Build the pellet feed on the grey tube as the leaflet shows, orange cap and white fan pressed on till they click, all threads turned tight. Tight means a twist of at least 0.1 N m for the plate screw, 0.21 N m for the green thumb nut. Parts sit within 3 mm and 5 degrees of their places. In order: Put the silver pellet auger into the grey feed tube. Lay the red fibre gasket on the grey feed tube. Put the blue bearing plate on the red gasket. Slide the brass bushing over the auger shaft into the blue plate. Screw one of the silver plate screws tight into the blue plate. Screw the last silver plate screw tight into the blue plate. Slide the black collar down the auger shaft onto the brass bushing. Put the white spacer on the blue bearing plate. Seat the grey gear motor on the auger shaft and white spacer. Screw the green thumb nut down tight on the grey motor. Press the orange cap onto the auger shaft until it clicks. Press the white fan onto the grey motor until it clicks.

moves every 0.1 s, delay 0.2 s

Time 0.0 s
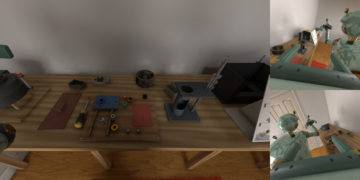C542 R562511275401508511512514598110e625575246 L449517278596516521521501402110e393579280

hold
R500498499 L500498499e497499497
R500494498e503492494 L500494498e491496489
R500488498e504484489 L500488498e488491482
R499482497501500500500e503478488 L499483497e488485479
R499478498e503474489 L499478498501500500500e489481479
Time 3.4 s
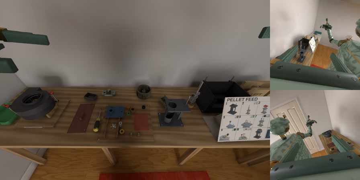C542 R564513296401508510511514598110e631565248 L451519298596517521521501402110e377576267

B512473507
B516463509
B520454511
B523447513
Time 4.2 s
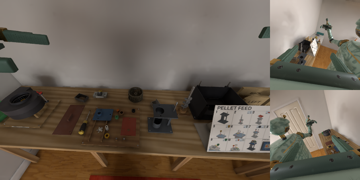C542 R564513296401508510512514598110e628565246 L451519298596517521521501402110e374576266

B523447513
B521453511
B517461509
B512471507
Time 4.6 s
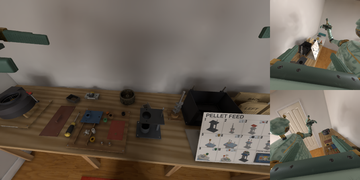C542 R564513296401508510511514598110e628565246 L451519298596517521521501402110e374576266

R497499498 B508482505
L496499498500500499500
L496500499
hold
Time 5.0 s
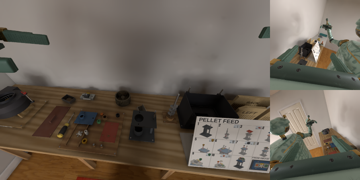C542 R564513296401508510511514598110e630565247 L451519298596517521521501402110e376576267

hold
hold
hold
hold
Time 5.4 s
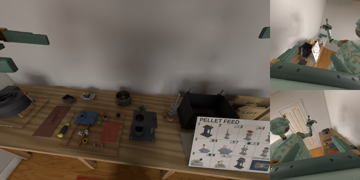C542 R564513296401508510511514598110e631565248 L451519298596516521521501402110e378576267

hold
hold
R500498501501500502500
R498494502503499504500e499501502
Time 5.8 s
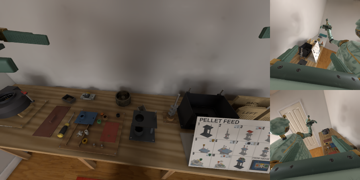C542 R564513296401508510512514598110e631565248 L451519298596516521521501402110e378576267

R496490504506499506500e499500502
R496486507508500509500e499501502
R496483509509500512500e498503504
R497479511510501515500e497504505
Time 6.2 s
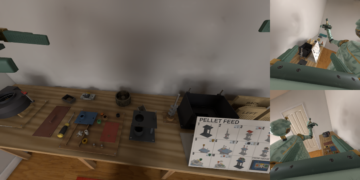C542 R563510297400501510510509599110e631566248 L451519298596516521521501402110e378576267

R498476515510503517500e496504506
R500474519510505519500e496505506
R503472523509507522500e495505507
R507473529508510523500e495506507
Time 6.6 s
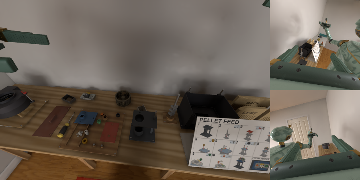C542 R561501303403477511512497599110e629567251 L451519298596516521521501402110e377576267

R511476536505514524500e494506507
R515481542502517523500e494507508
R517488549498520522500e493506509
R519498556493522520500e493506509
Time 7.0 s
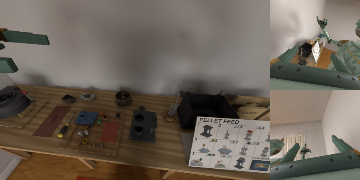C542 R565490316419446522530494595110e627569254 L451519298596516521521501402110e378576267

R519510562488524516500e492506510
R517525565482526511500e492507510
R513539565478525506500
R508553562475524501500e492505509
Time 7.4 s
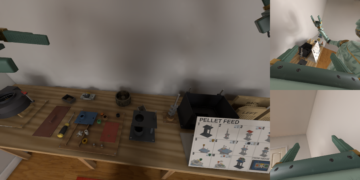C542 R572491341446433552558515580110e624571258 L451519298596516521521501402110e378576267

R502566557471521495500e491505509
R495578548468517489500e492504509
R489585538467513484500e492503509
R485589526467509481500e492503509
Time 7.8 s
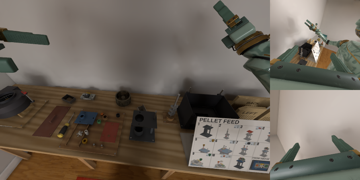C542 R574516366468461586580537547110e620573262 L451519298596516521521501402110e378576267

R483589514467505479500e493502509
R485587504467502480500e493501509
R490584496467500484500e494500508
R494578489468500486500e494500507
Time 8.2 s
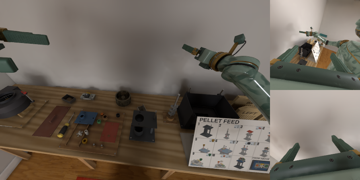C542 R568553375475513596594527520110e617575266 L451519298596516521521501402110e378576267

R497570484471500487500e494500507
R499560481474499488500e495500506
R501551480478498489500e496500505
R501540481481498490500e496500505
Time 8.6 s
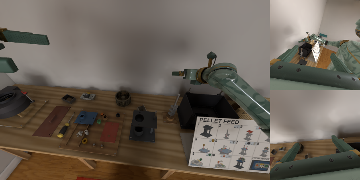C542 R565585370483557580598514511110e614576269 L451519298596516521521501402110e378576267

R501532482484498492500e496500504
R501524485488498493500
R502516489491498495500
R501509493495499497500
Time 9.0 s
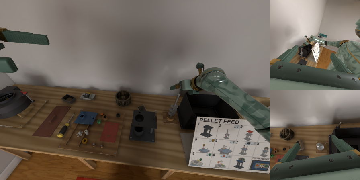C542 R566602362490578562599503512110e612576271 L451519298596516521521501402110e378576267

hold
hold
hold
hold
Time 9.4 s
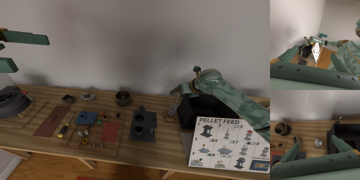C542 R566606360492582557599500514110e612576271 L451519298596516521521501402110e378576267

R500499500500500500460
R500500500500500500460
R500500499500500500460
R500500499500500500470
hold
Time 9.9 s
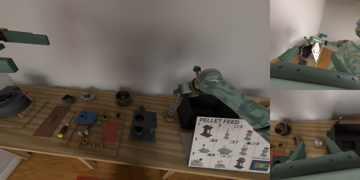C542 R566606360492582557599500514069e612576271 L451519298596516521521501402110e378576267

hold
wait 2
R501505500
R502511500
R501519502
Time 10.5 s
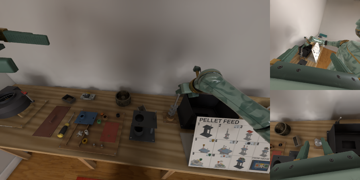C542 R566606360492582557599500514040e612576271 L451519298596516521521501402110e378576267

R501525505
R500526507
R499523508500500500500
R499518507
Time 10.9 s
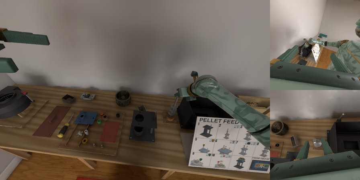C542 R567615362492582557599500514040e611579270 L451519298596516521521501402110e378576267

R499512505
R499505502
R500501500
hold
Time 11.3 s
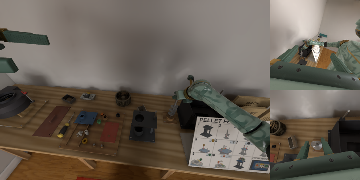C542 R566622364492582557599500514040e608582271 L451519298596516521521501402110e378576267

hold
hold
R500499499500500500460
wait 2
R500500500
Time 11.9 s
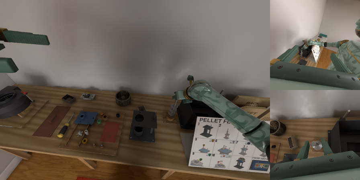C542 R566622364492582557599500514025e608582271 L451519298596516521521501402110e378576267

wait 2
R500494500
R500485500
R500471500
R499460498
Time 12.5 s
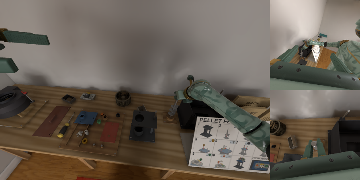C542 R566621364492582556599500514014e608582271 L451519298596516521521501402110e378576267

R497452498
R493450498e501484511
R486450497
R478451495
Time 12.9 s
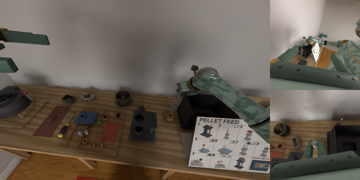C542 R566604364493583556599500514014e609576274 L451519298596516521521501402110e378576267

R470454492
R464459489
R459464487
R457468485
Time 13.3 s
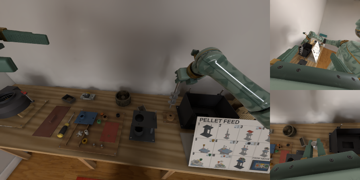C542 R556585361493582556599500513014e607568280 L451519298596516521521501402110e377576267

R455473482
R454476480
R453480479500499500500
R453483478e472483517
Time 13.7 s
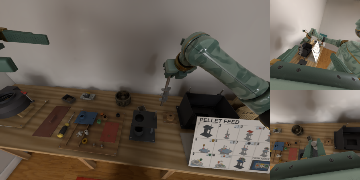C542 R538573354493582557599500513014e600559289 L451519298596516521521501402110e377576267

R453488476
R454492474
R458498473
R465504476
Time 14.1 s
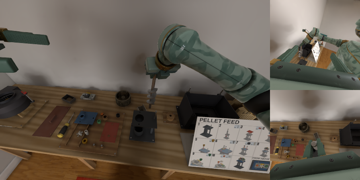C542 R518567345492582557599500514014e588552296 L451519298596516521521501402110e378576267

R478509484
R489510492
R497506497
hold
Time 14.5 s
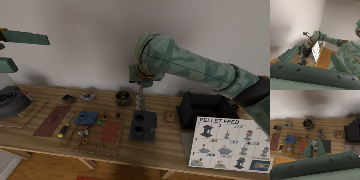C542 R505570337492582557599500514014e579548300 L451519298596516521521501402110e378576267

hold
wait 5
R501498498
hold
hold
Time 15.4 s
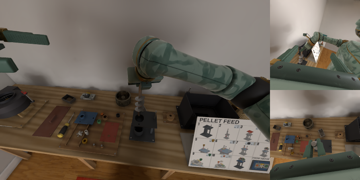C542 R505571336492582557599500514014e578549300 L451519298596516521521501402110e378576267

hold
R501503499
R502509498
R502513498
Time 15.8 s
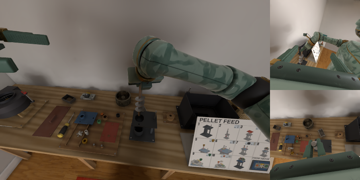C542 R505571336492582557599500514014e578549299 L451519298596516521521501402110e378576267

R502514498e501514498
R502515498e501516497
R501517498499501500500
R500523499
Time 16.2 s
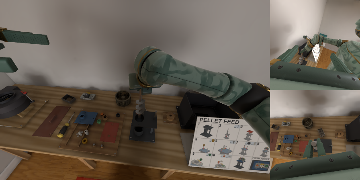C542 R506577336492582557599500514014e579553299 L451519298596516521521501402110e378576267

R500530499
R501534499
R501535499
R500535499
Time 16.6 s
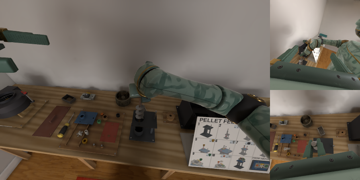C542 R506589336492582557599500513014e579562297 L451519298596516521521501402110e378576267

R500535499
R500534499
R501532499
R501526499
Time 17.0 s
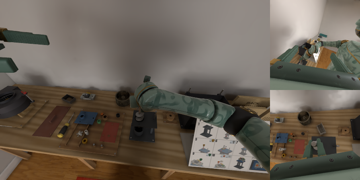C542 R506605336492582557599500513014e580572293 L451519298596516521521501402110e378576267

R500519499
R500515499
R500512499
R501510499
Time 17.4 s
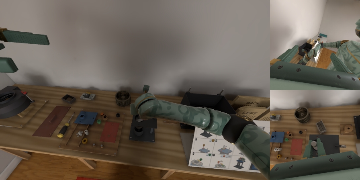C542 R506616336492582556599500514014e581578290 L451519298596516521521501402110e378576267

R501508498
R500503499
R500500499
hold
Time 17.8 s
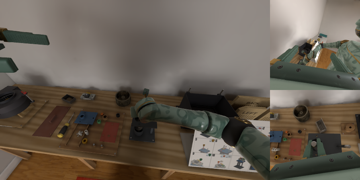C542 R506621336492582556599500514014e581580288 L451519298596516521521501402110e378576267

hold
R500499499500500500513
hold
hold
hold
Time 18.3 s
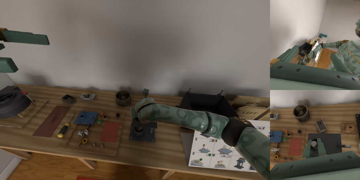C542 R506621336492582557599500514027e581580288 L451519298596516521521501402110e378576267

R501497499
R501492497e501501499
R501483493
R501473488
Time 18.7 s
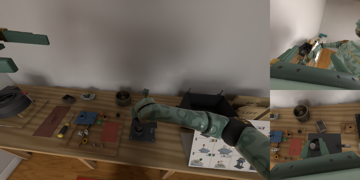C542 R506620335492582556599500514027e581580288 L451519298596516521521501402110e378576267

R506468486501498500500
R515470485501495500500
R526473486501492500500
R537478487501490500500
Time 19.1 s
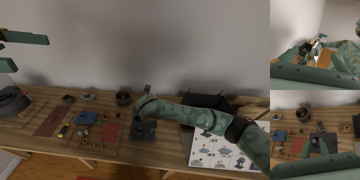C542 R507610331491582557599500515027e583577289 L451519298596516521521501402110e378576267

R544482487502489500500
R547484488502490501500
R547485488501490501500
R548486489501490500500
